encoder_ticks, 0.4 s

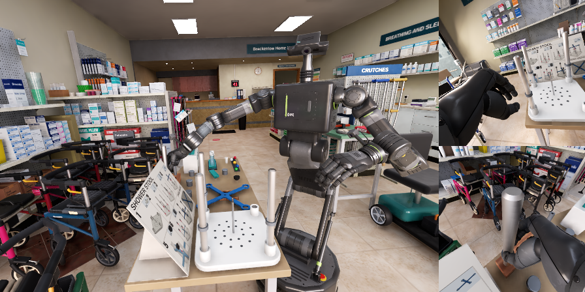R joints 56 48 -65 76 22 -89 144, 572 -479 176, 51 -14 -85, -26 -97 0, 18, tips 15 27 124, 23 61 125, 6 60 125, -10 40 61, -21 39 55. L joints 8 40 1 114 72 -54 -6, 467 225 270, 26 -50 -82, -83 32 -46, 11, tips 15 -34 125, 21 -60 125, 4 -60 125, -12 -61 122, -28 -63 110. Torso joints 362. Base. Camera 1100 361 552, -72 -64 -26, -66 75 -4
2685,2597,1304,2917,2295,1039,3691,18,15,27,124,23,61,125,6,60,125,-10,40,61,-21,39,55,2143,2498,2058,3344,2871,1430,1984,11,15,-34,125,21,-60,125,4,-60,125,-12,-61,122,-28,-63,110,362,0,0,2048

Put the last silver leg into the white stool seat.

2725,2619,1298,2957,2322,1000,3674,3,15,36,122,23,57,124,6,55,123,-10,40,58,-21,39,53,2142,2497,2058,3343,2872,1431,1982,12,15,-33,125,21,-60,126,4,-60,125,-12,-62,122,-28,-63,110,363,0,0,2048
